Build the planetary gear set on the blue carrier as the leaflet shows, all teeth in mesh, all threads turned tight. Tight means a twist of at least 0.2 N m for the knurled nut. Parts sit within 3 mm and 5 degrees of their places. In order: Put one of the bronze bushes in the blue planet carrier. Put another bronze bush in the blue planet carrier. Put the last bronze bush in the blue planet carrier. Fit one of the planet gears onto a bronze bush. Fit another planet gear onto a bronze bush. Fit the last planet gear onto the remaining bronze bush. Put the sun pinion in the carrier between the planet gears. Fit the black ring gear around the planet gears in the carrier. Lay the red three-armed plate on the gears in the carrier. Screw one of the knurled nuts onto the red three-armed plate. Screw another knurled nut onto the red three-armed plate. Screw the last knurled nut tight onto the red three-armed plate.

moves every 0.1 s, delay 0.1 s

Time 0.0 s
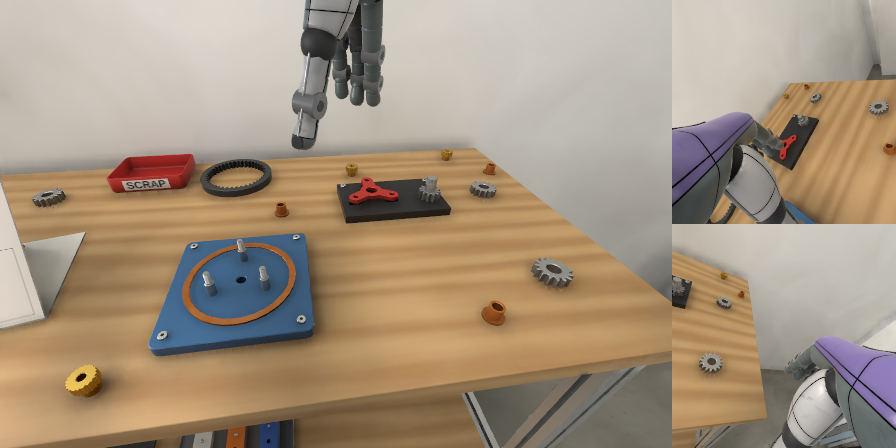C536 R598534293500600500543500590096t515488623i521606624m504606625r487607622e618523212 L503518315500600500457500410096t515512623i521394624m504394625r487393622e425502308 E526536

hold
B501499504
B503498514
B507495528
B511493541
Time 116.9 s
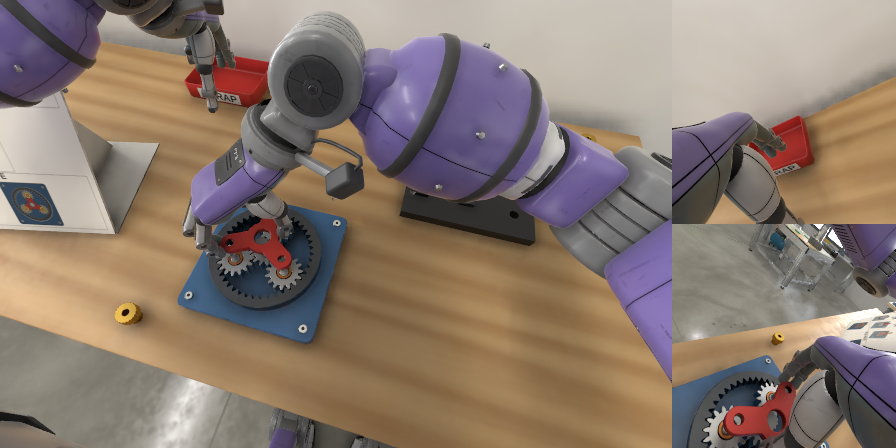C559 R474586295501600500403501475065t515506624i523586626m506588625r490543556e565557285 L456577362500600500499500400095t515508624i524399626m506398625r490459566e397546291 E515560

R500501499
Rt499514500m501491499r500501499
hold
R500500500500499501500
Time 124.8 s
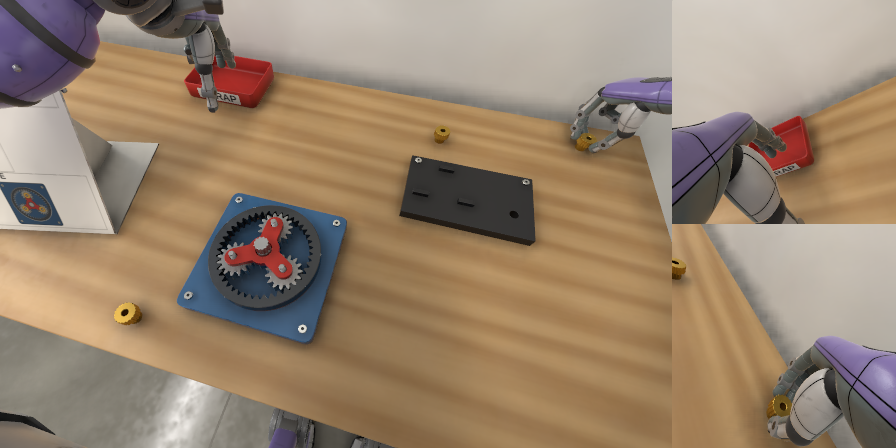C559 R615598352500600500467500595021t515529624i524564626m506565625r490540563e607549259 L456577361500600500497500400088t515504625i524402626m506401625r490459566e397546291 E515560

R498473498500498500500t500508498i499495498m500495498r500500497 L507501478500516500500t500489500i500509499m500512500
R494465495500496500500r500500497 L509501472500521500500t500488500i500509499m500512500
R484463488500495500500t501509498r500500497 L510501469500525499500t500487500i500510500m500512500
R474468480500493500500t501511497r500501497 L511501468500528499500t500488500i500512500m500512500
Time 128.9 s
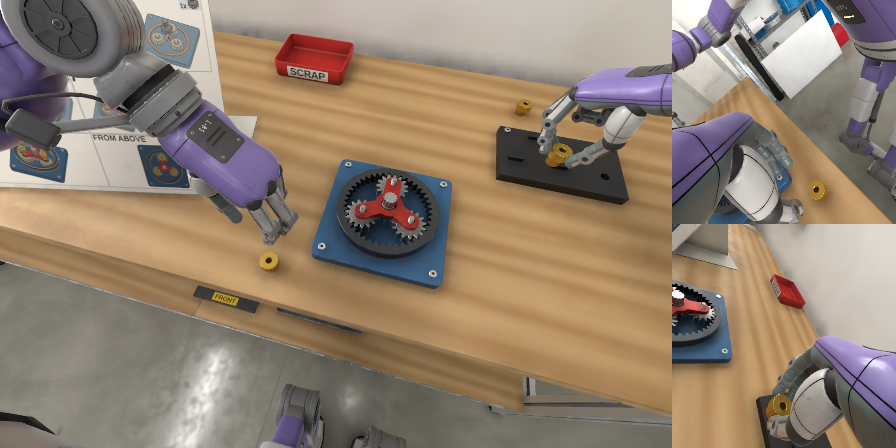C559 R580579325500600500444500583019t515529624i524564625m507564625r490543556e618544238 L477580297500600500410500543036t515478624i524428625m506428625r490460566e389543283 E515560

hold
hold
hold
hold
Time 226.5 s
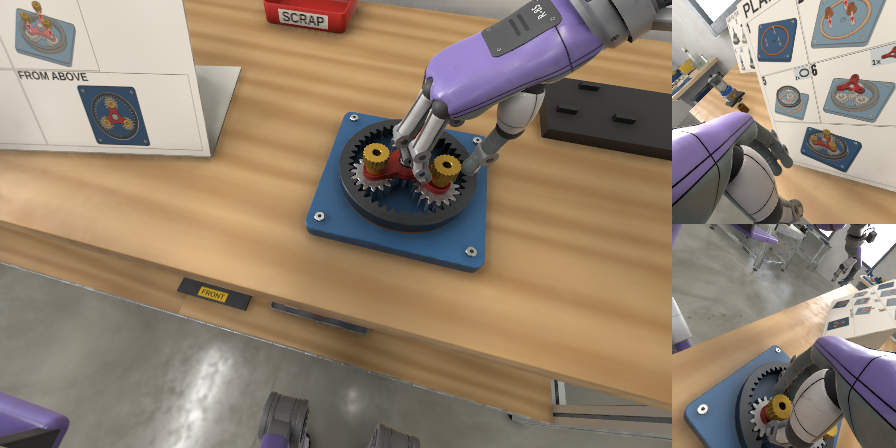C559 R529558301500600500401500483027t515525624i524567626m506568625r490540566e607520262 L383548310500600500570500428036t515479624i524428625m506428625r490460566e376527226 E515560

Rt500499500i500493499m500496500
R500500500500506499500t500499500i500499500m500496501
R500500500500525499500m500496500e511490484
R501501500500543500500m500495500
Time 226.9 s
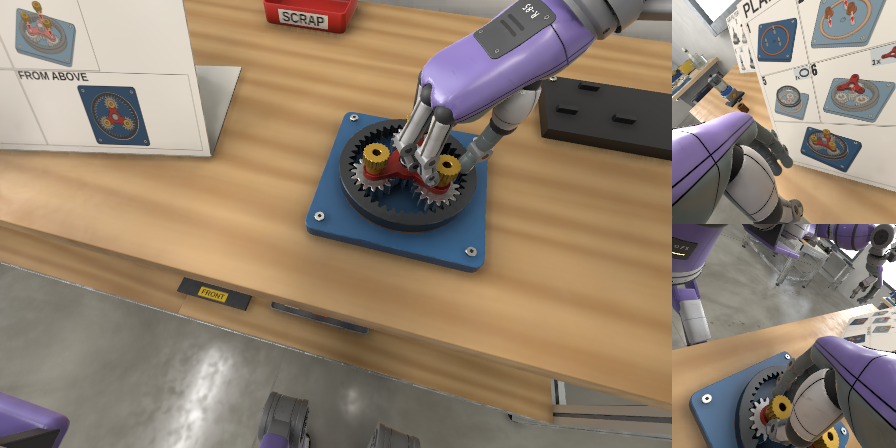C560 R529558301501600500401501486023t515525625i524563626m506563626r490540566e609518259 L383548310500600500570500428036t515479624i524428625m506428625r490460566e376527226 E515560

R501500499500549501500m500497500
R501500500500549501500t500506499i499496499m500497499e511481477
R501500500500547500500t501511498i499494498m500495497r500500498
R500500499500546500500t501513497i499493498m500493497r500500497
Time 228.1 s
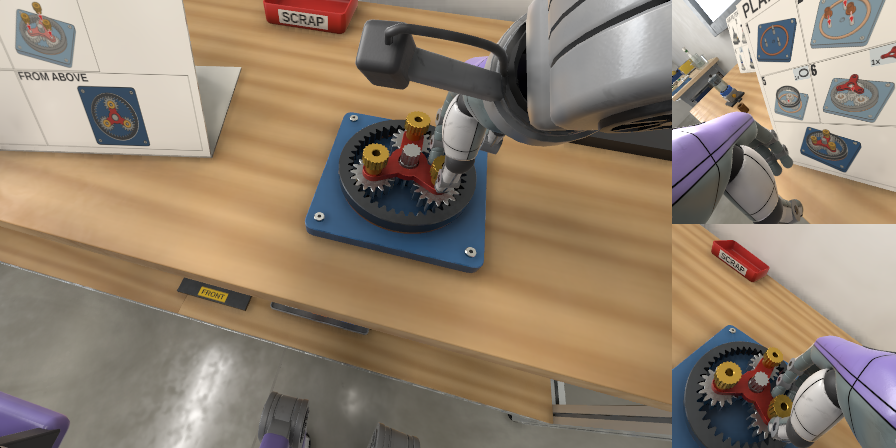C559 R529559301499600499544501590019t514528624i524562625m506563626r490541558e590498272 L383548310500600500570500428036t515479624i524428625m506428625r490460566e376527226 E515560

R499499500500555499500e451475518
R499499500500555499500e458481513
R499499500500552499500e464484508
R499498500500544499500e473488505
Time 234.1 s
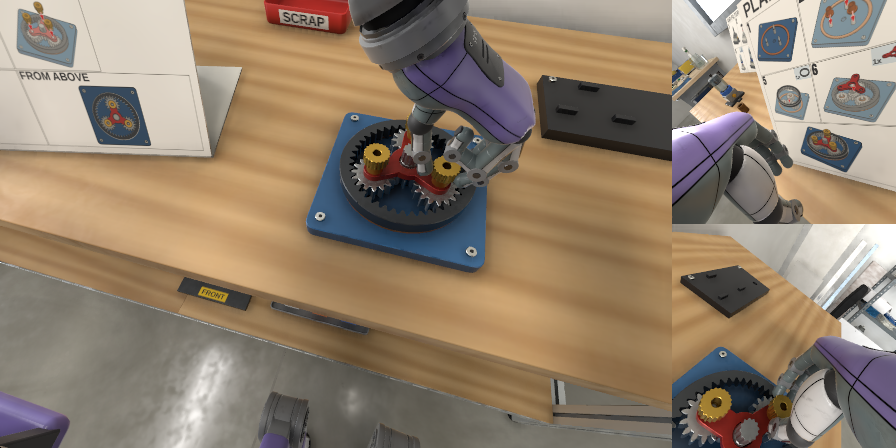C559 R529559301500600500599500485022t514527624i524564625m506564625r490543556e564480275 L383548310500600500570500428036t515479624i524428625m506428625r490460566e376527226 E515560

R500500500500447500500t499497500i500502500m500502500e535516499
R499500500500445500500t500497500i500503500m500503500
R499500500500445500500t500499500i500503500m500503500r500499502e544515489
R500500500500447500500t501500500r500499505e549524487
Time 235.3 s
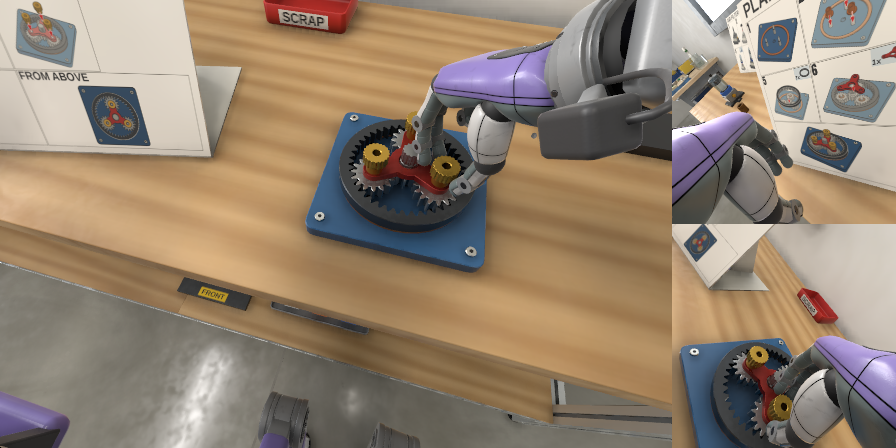C559 R529559301502600500444501583030t515524624i524569625m506569625r490540566e612506251 L383548310500600500570500428036t515479624i524428625m506428625r490460566e376527226 E515560

R500500501499454501500
R500500501499454501500e497527513
R499500501499452501500m501501500
R500500501499449501500
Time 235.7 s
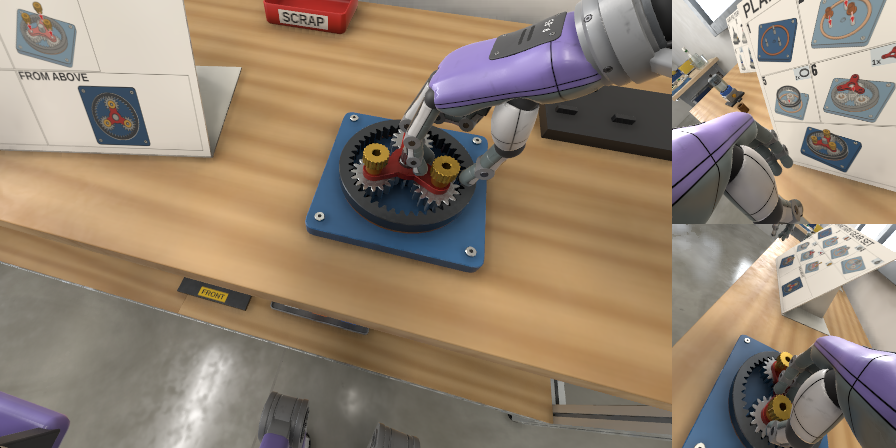C559 R529559301501600500405501530030t515524624i524569625m506568625r490540566e612516254 L383548310500600500570500428036t515479624i524428625m506428625r490460566e376527226 E515560

R499500500499454501500t500504500i500495500m500495500
R499501500499473500500e487505518
Rt500504500i500494500m500495500
Rt500499500i500494500m500495500
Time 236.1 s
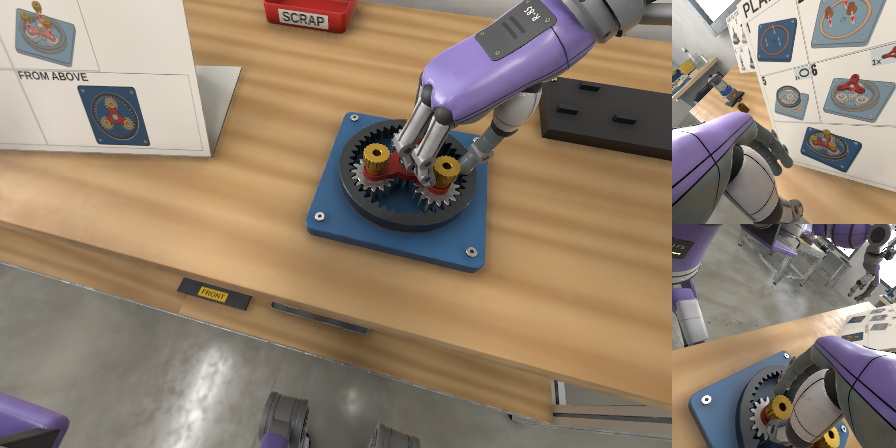C560 R529559301500600500402500478023t515527624i524565626m506565625r490540566e607519262 L383548310500600500570500428036t515479624i524428625m506428625r490460566e376527226 E515560

R500500500500509500500i500499500m500495500
R500500500500530500500t501504499i499498499m500499499
R501500500500546500500t501511498i499497498m500498498r500500498e518486472
R501500499500551500500t501514497i499495498m500497498r500500497
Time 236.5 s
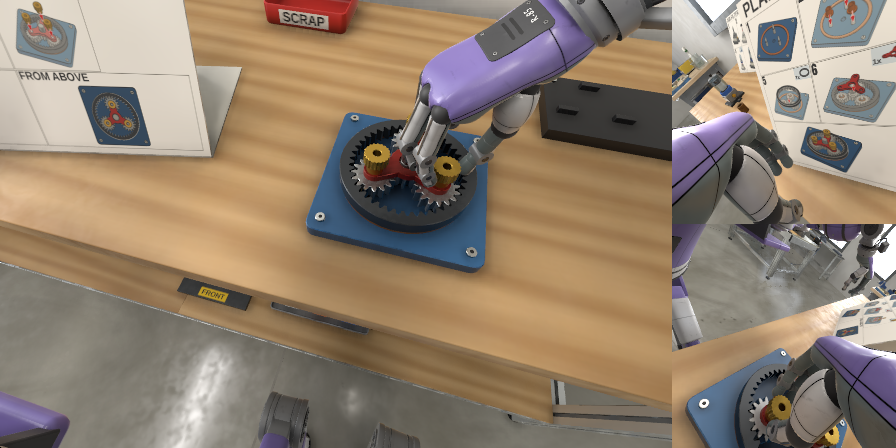C560 R529559301501600500400501505021t515526624i524563626m506563625r490540566e611517256 L383548310500600500570500428036t515479624i524428625m506428625r490460566e376527226 E515560

R500499499501549500500t502511497i499494498m500495498r500500497
R500499500501547501500t502510498m500494498r500500497
R500499500500547501500t503510498r500500497
R499499500500547500500r500500497e493491510
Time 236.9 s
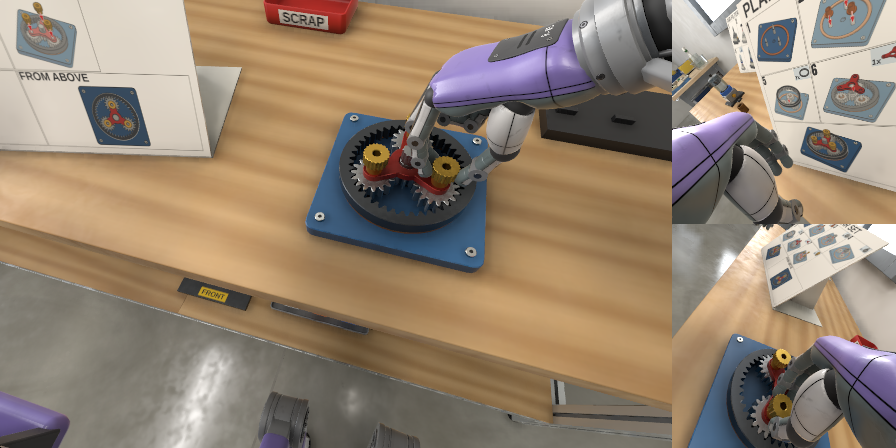C559 R529559301500600500427500568019t514529624i524563625m507563625r490540562e613510250 L383548310500600500570500428036t515479624i524428625m506428625r490460566e376527226 E515560

R499499500501550500500r500501497
R499500500501551500500
R499499500501554500500r500501498e463479538
R499499500500555499500
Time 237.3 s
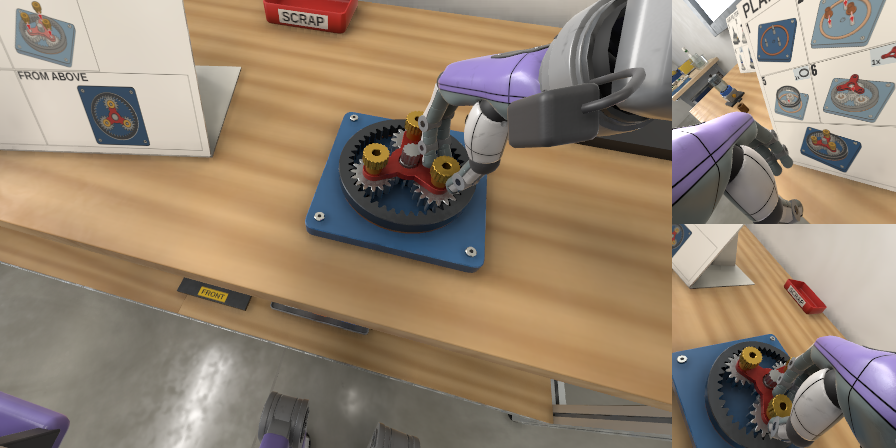C559 R529559301500600499491501600019t514528624i524563625m507563625r490541558e604504262 L383548310500600500570500428036t515479624i524428625m506428625r490460566e376527226 E515560

R499499500500555499500i499494499r500501498e449473537
R499499500500554499500
R499499500500554499500e452481525
R499500500500555499500e452476517
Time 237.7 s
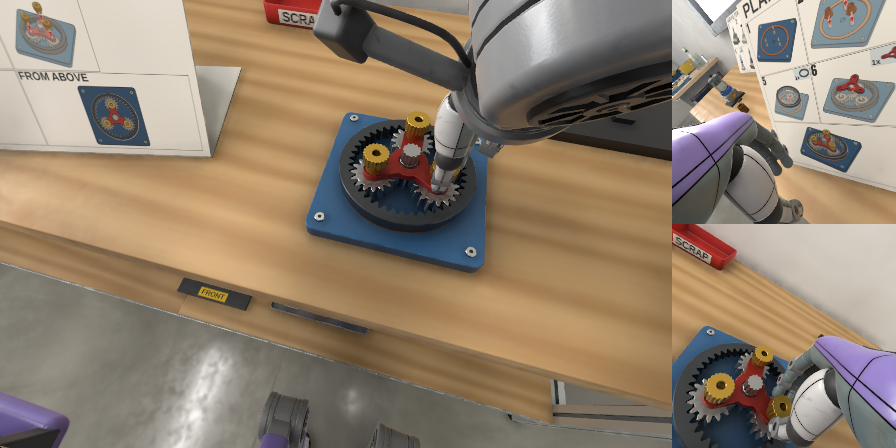C559 R529559301499600500564501577019t514528624i524563626m507563625r490542556e585496275 L383548310500600500570500428036t515479624i524428625m506428625r490460566e376527226 E515560

R499499500500556499500e457481513
R499499500500550499500e467487508
R499499500500542499500t504511497r500501500e474488504
R499499500499536499500e470470493
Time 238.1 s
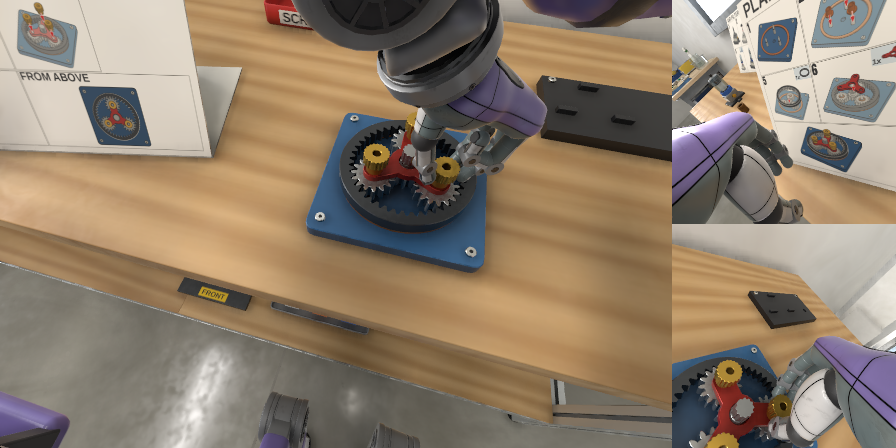C559 R529559301500600500599500512019t514528624i524563626m507563625r490543556e570489278 L383548310500600500570500428036t515479624i524428625m506428625r490460566e376527226 E515560

R499499500499530500500e465459485
R499499501500517500500e476471487
hold
hold
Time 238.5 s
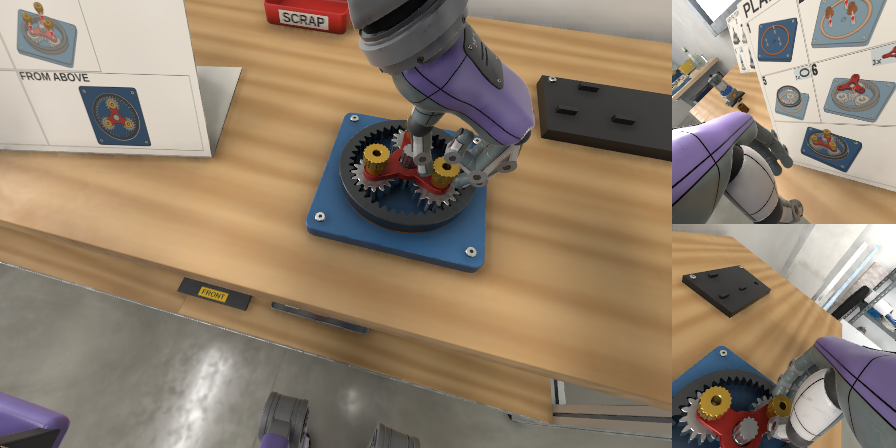C559 R529559301501600500598499478019t515529624i524563626m507563626r490543556e561478275 L383548310500600500570500428036t515479624i524428625m506428625r490460566e376527226 E515560

hold
R500499501500500500500t502506499i499496499m499496499
R500499501500497500500t500501500i500499500m500499500
R500499501500479500500t500499500i500501500m500501500e514507502
R500500500500458501500t500499500i500502500m501502500e528514502
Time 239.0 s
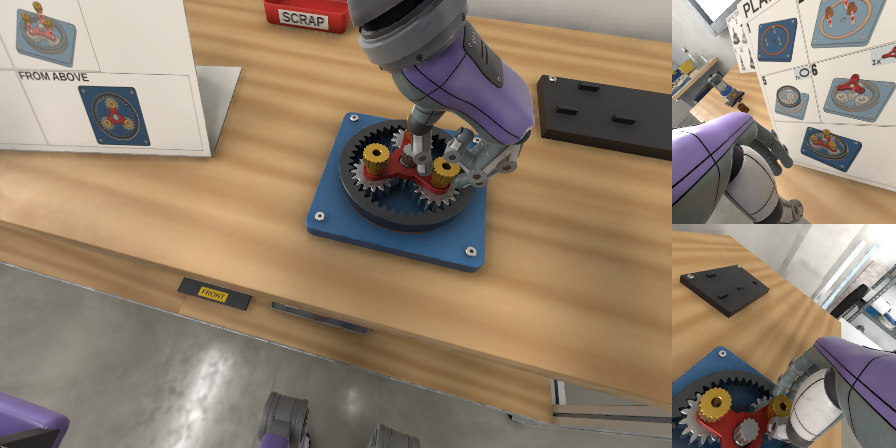C559 R529559301501600500599499483021t514528624i524564626m506564626r490543556e563479275 L383548310500600500570500428036t515479624i524428625m506428625r490460566e376527226 E515560

R500500500500448501500t500498500i500502500m500502500e537520501
R499500500500446500500t500498500i500503500m500502500
R499500500500446500500t500496500i500503500m500503500e539512489
R499500500500445500500t500498500i500504500m500504500r500498504e548518485
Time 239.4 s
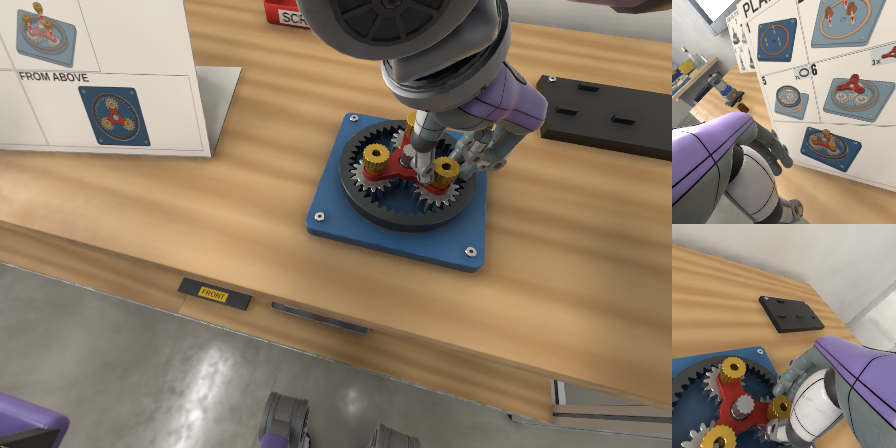C559 R529559301500600500584500555026t515525624i524567626m506567626r490543556e578486273 L383548310500600500570500428036t515479624i524428625m506428625r490460566e376527226 E515560

R500500500500446500500m500503499r500498506e554533484
R501501500500446500500t500501500m500501499r500498506
R501501500500446501500i500500499r500499505
R501500499500447501500r500499504
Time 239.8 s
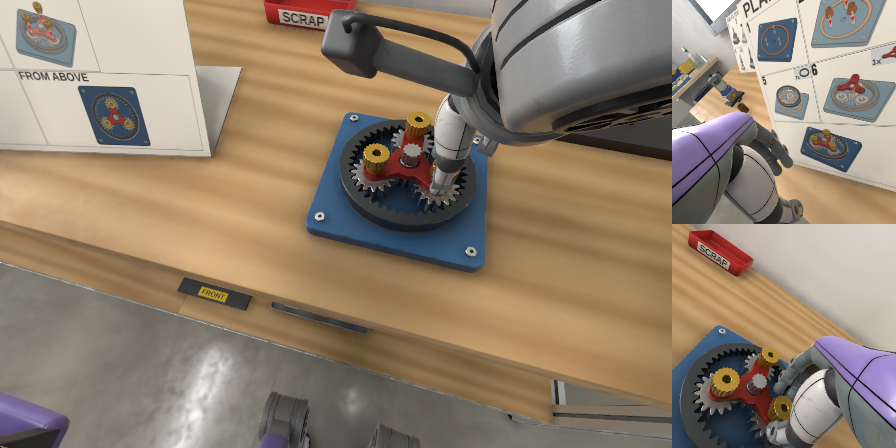C559 R529559301501600500520500598031t515524624i524570626m506570625r490541562e600498263 L383548310500600500570500428036t515479624i524428625m506428625r490460566e376527226 E515560

R501500499500447500500e538523463
R500500500499450501500
R500500501499453501500r500500501
R500500501500455501500
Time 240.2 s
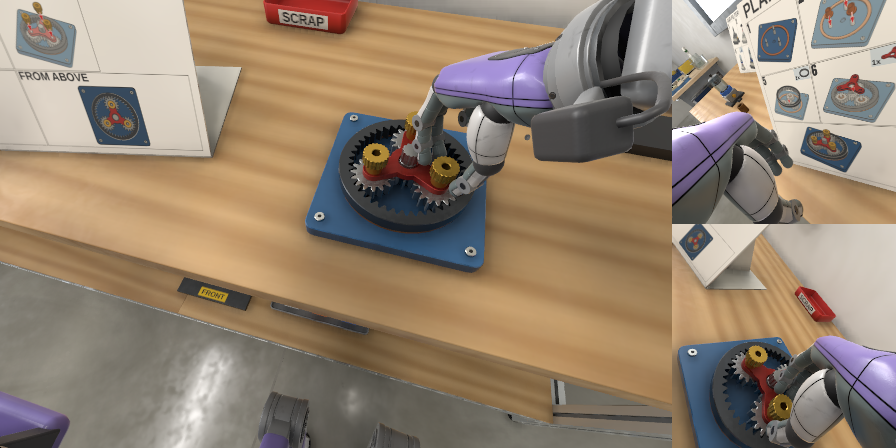C559 R529559301501600500454501589030t515524624i524569625m507569625r490540565e610505253 L383548310500600500570500428036t515479624i524428625m506428625r490460566e376527226 E515560

R500500501500454501500
R500500501499453501500e500533511
R500500501499453501500
R500501501499449501500
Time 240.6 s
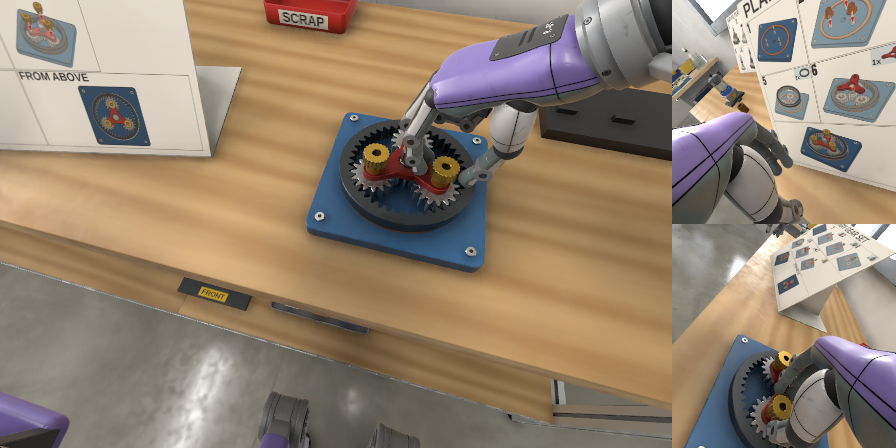C559 R529559301501600500406501533030t515524624i524569625m507569625r490540566e612518254 L383548310500600500570500428036t515479624i524428625m506428625r490460566e376527226 E515560

R499500501499452500500t500503500i500498500m500497500
R499501500499469500500t500505500i500496500m500496500
R499501500500488500500m500495500
Rt500499500i500496500m500495500
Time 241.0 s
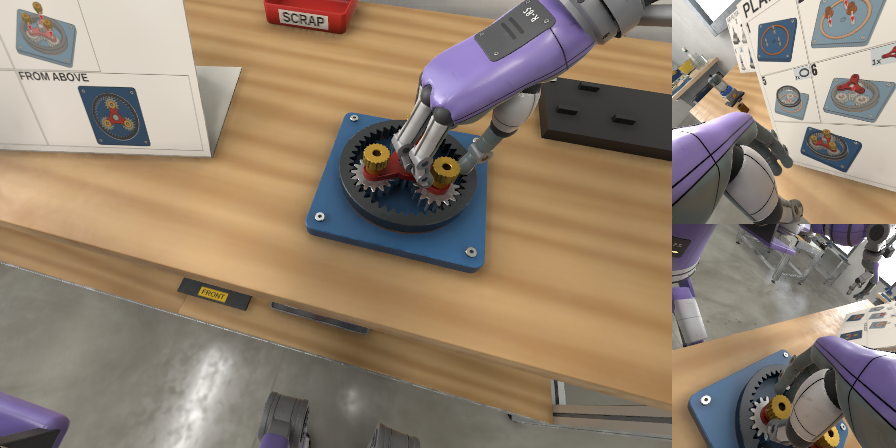C560 R529559301500600500402500479024t515527625i524567625m507566625r490540566e607522262 L383548310500600500570500428036t515479624i524428625m506428625r490460566e376527226 E515560

R500500499500506500500i500496500m500495500
R500500500499526499500i500496500m499500500e512493484
R501500500500544499500i499496500m500501500
R501500500500550500500t501505499i499499500m500498499e517482472
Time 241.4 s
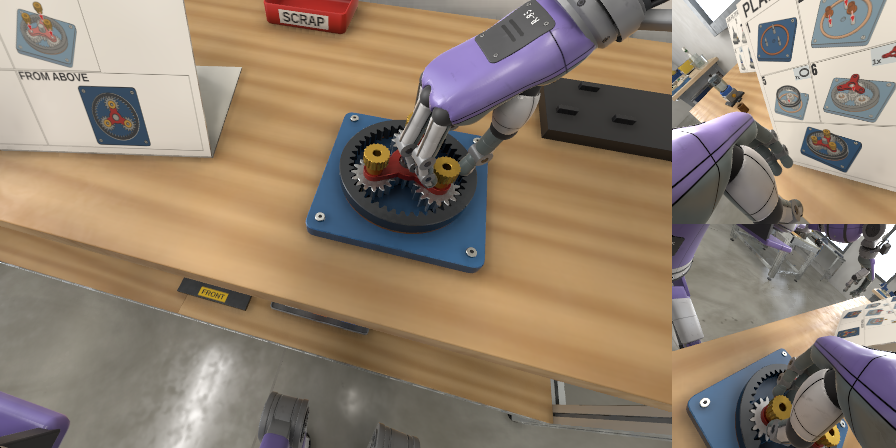C559 R529559301501600500400501502023t514525625i524563625m506564625r490540566e611519257 L383548310500600500570500428036t515479624i524428625m506428625r490460566e376527226 E515560

R500500500501550501500t501510498i499498499m500495498r500500498
R500500501501550501500t501513497i499496498m500493498r500500497
R500500500500548500500t501511497i499495498r500500497
R500499500500549500500r500500497e492493511
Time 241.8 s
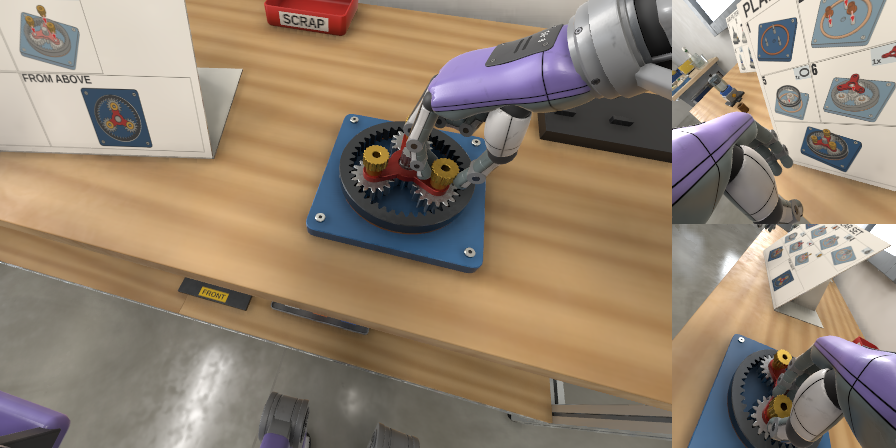C559 R529560301500600500427501568020t515528624i524563625m506563625r490540564e613513251 L383549310500600500570500428036t515479624i524428625m506428625r490460566e376527226 E515560

R500499500500551500500m499493498r500500497
R500499500501555500500t501510498r500500497
R499499500501555500500e463478539
R499500500500554500500m500493497r500501497e456475539
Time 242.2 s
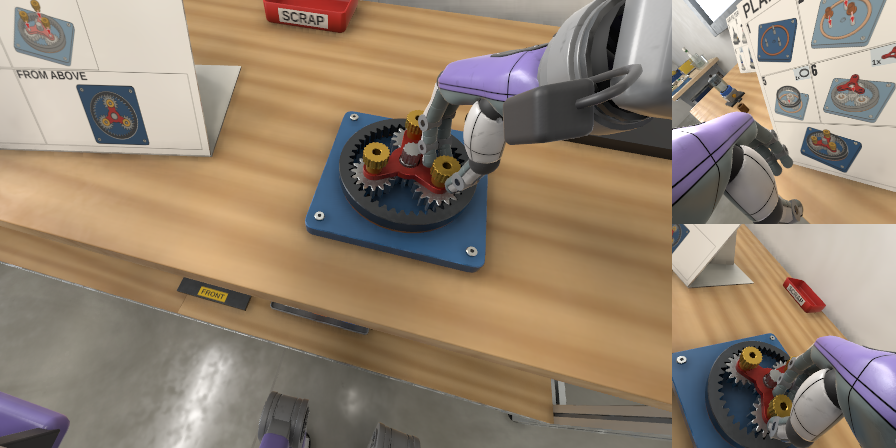C559 R529559301500600500492500600020t515528624i524563625m506563626r490540560e604507263 L383548310500600500570500428036t515479624i524428625m506428625r490460566e376527226 E515560

R500500500500556499500e450475538
R500500500500554499500e448468528
R499499500500555499500r500501498e450468521
R500499500499555499500e453474515
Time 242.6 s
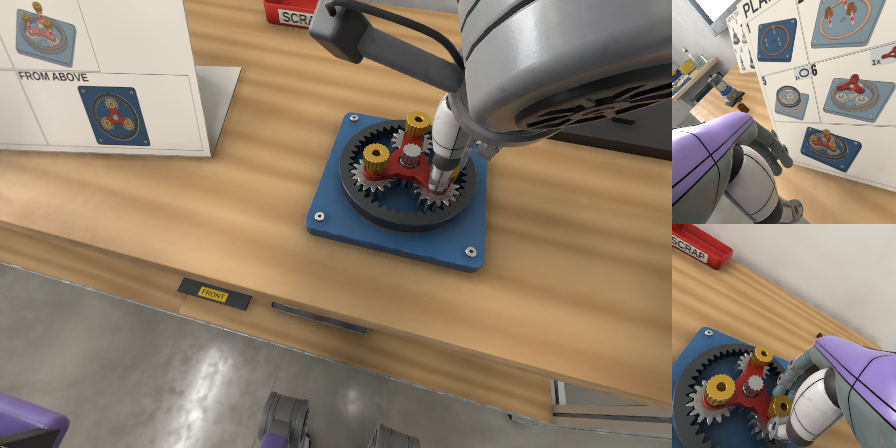C559 R529559301499600501566500575020t514528624i524562625m506563625r490541557e583495275 L383548310500600500570500428036t515479624i524428625m506428625r490460566e376527226 E515560

R500499500499554499500e460484512
R499499499499549499500e467483506
R499499499499541500500e474487503
R499500499499536500500e470471493
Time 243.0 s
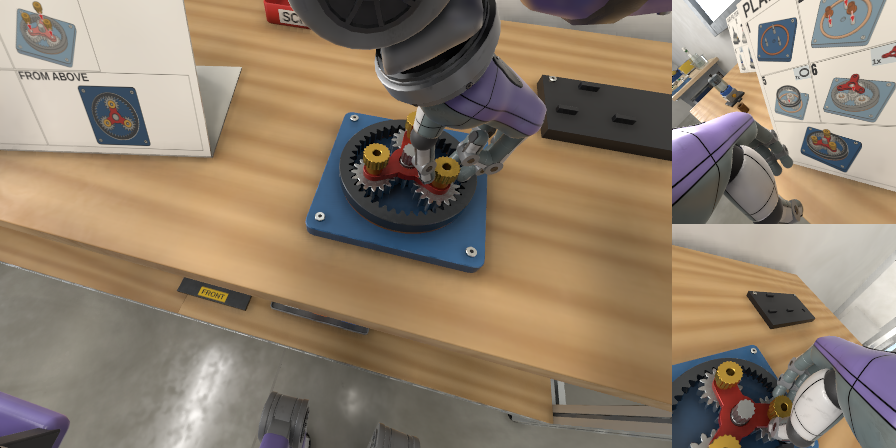C560 R529559301500600500599500511020t513528624i524562625m506563626r490542556e570488278 L383548310500600500570500428036t515479624i524428625m506428625r490460566e376527226 E515560

R499499499500528500500t503507499i499498500m500494498r500501500e466461485
R499499499500515500500
Rt504508498i499497499
R500500501t504509498i499495499m499492497
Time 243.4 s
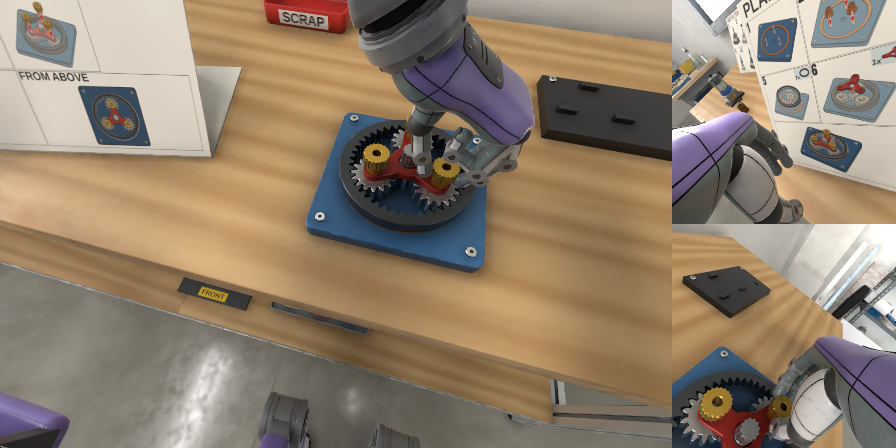C559 R529559301500600500598500478021t513528624i524564626m506564626r490543556e561479275 L383548310500600500570500428036t515479624i524428625m506428625r490460566e376527226 E515560

Rt503510497i499494498
Rt502506498i500497499m500496498
Rt500501500i500500499m501500500
R500500500500492500500t500499500i500501500m501501500e504502500
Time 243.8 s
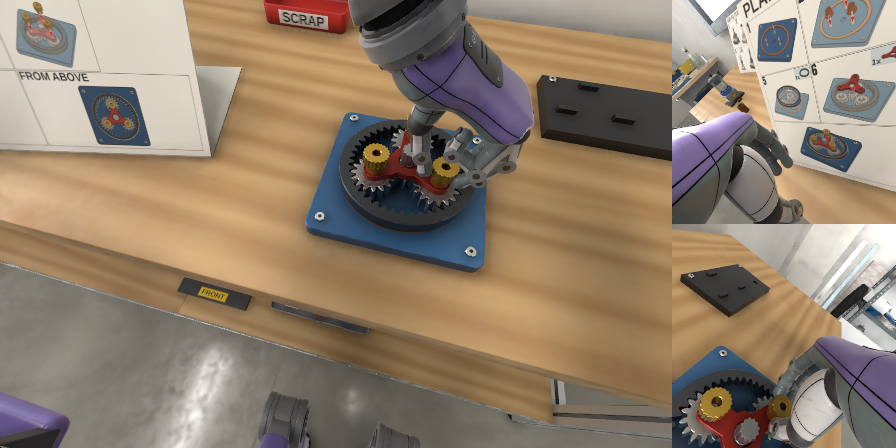C559 R529559301500600500598500479021t513528624i524564625m506564626r490543556e561479275 L383548310500600500570500428036t515479624i524428625m506428625r490460566e376527226 E515560

R500500500500476500500t500498500i500502500m500502500e513505500
R500500500500465500500t500498500i500502500m500502500e522512502
R500500500500461500500t500497500i500503500m500503500
R500500500500460500500t501496500i500505500m500506499r500499503e528514499
